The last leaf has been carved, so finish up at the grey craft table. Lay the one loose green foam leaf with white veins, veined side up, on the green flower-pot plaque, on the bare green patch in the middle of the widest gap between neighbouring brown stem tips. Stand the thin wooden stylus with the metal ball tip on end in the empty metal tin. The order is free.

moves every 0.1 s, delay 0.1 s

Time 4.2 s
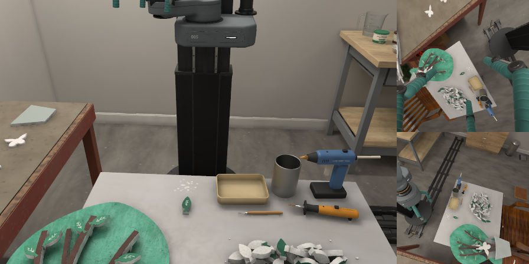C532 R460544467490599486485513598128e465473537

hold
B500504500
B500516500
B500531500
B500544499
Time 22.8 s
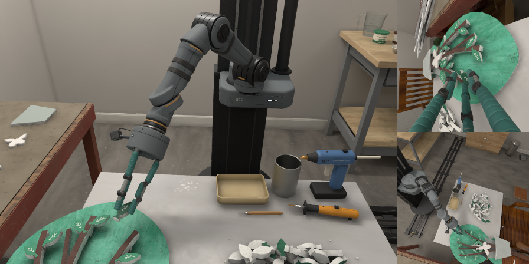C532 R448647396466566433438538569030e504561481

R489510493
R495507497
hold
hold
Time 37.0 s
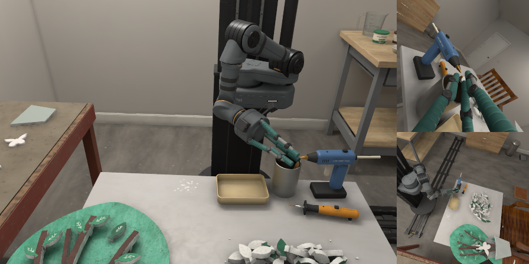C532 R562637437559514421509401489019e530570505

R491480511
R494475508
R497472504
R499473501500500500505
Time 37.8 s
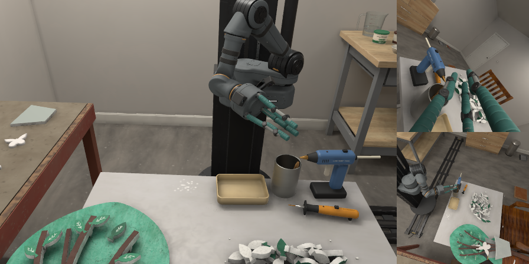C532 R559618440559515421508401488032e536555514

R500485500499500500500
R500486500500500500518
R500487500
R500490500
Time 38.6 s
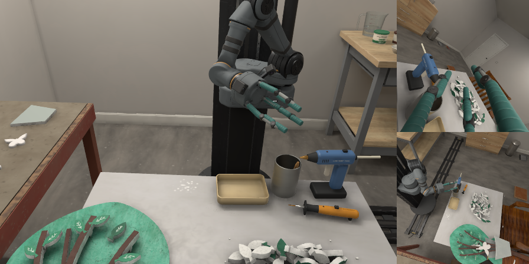C532 R559610440559514421509401488060e541549517

hold
hold
hold
hold
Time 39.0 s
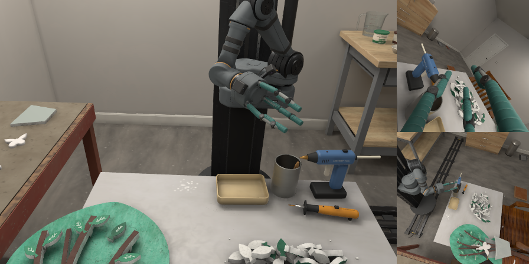C532 R559610440559514421509401488060e541549517

hold
hold
hold
hold
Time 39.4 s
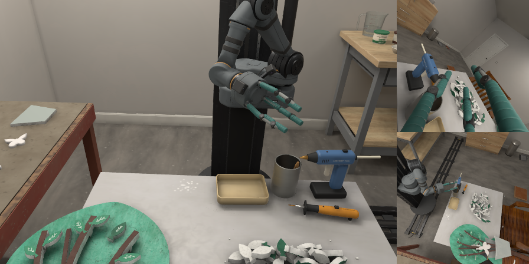C532 R559610440559514421509401488060e541549517

done
